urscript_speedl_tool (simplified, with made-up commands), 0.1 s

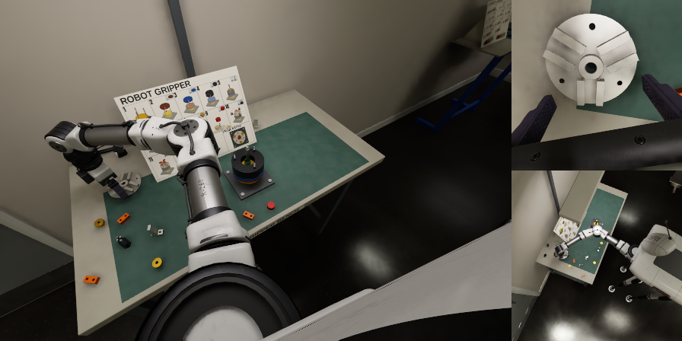R -485 588 406, 0 100 0, 82 0 -57, 110. Base. Head -21 51. Camera 1472, 0 78 63, 100 0 0

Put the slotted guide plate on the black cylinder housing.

speedl(in_tool([-0.001, 0.003, 0.053, 0.00, 0.00, 0.00]), a=5)
rq_move(1)
set_base([0.000, 0.000, 0.00])
set_head([0.00, 0.00])
